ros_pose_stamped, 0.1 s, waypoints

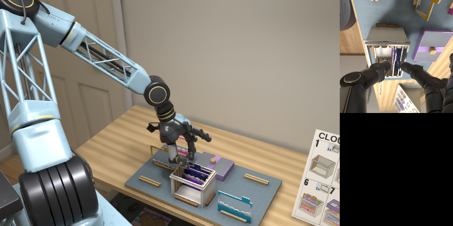R 556 143 952, 21 -28 -94, 93 34 11, 18, tips 0 -22 175, 30 110 168, 0 19 178, -30 110 168. Base. Camera -124 -613 1767, 54 66 -53, 76 -65 -4
pose: {position: {x: 0.5560, y: 0.1425, z: 0.9519}, orientation: {x: 0.574, y: 0.799, z: -0.051, w: 0.171}}
gripper: {position: 0.0181}
thumb: {thumb_x: 0.0000, thumb_y: -0.0223, thumb_z: 0.1752}
index: {index_x: 0.0303, index_y: 0.1103, index_z: 0.1683}
middle: {middle_x: 0.0000, middle_y: 0.0190, middle_z: 0.1776}
ring: {ring_x: -0.0303, ring_y: 0.1103, ring_z: 0.1683}
base: {forward: 0.0000, left: 0.0000, turn_left: 0.000}

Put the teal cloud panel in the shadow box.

pose: {position: {x: 0.5568, y: 0.1297, z: 0.9634}, orientation: {x: 0.573, y: 0.800, z: -0.052, w: 0.170}}
gripper: {position: 0.0205}
thumb: {thumb_x: 0.0000, thumb_y: -0.0233, thumb_z: 0.1761}
index: {index_x: 0.0303, index_y: 0.1186, index_z: 0.1626}
middle: {middle_x: 0.0000, middle_y: 0.0211, middle_z: 0.1778}
ring: {ring_x: -0.0303, ring_y: 0.1186, ring_z: 0.1626}
base: {forward: -0.0003, left: 0.0000, turn_left: 0.000}
